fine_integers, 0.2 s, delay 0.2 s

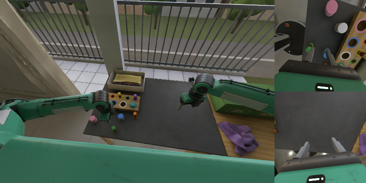R 456 -261 180, 0 0 -100, 23 -97 0, 80. L 373 201 113, 0 0 -100, 100 1 0, 42. Base. Head 5 52. Camera 129 6 722, 61 5 -79, 9 -100 0
45594,-26105,18042,31192,3699,64,7978,37266,20108,11251,-22110,-22257,20,4185,0,0,0,876,9083

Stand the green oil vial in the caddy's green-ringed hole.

45589,-26094,18044,31188,3699,67,7979,33091,17950,10405,-22118,-22227,96,4186,-22,-4,1,883,9083
